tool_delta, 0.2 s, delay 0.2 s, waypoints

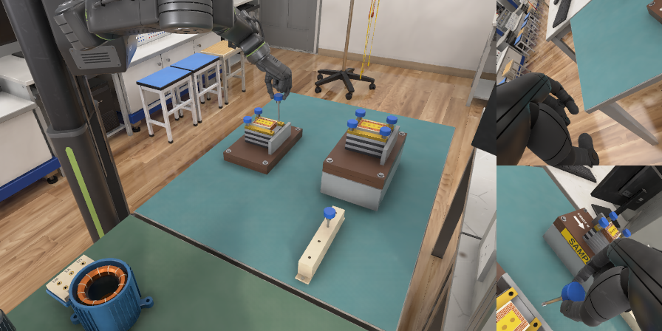R 71 420 910, 0 100 0, 96 0 -29, 11, tips 13 22 104, 14 53 105, 6 38 53, -8 36 47, -18 35 43. L -46 436 1365, 0 100 0, -96 0 28, 16, tips 14 -20 90, 14 -59 92, 5 -36 62, -8 -34 55, -18 -33 50. Base. Camera 617, -2 58 81, 100 3 0

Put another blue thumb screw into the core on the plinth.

R558472505500500495489t501519494i502483494m500500500r500499501l501499501 L500500500500500500499t500500500i501502500m500500500r500500500l500500499 B500500500
